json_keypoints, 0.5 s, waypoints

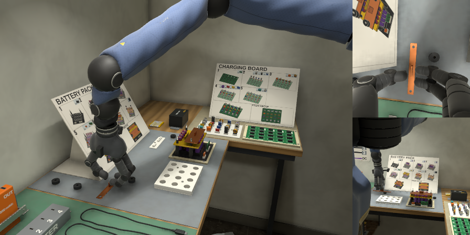R 871 -38 828, 10 -14 -98, -99 2 -11, 14, tips 0 -19 158, 15 17 160, -15 18 160. Base. Camera 459 615 1320, 27 -90 -35, -96 -30 1
{"arm": {"points": [858.9, -20.8, 945.8, 888.3, -38.0, 829.5, 854.2, -37.3, 825.8], "thumb": [0.0, -19.4, 158.3], "index": [15.2, 17.3, 160.2], "middle": [-15.2, 17.6, 159.8]}, "base": [0.0, 0.0, 0.000]}

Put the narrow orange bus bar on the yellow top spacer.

{"arm": {"points": [859.6, -23.4, 929.1, 889.2, -40.6, 812.8, 854.8, -39.9, 809.1], "thumb": [0.0, -19.6, 158.4], "index": [15.2, 17.4, 160.2], "middle": [-15.2, 17.7, 159.7]}, "base": [-0.1, 0.0, 0.000]}
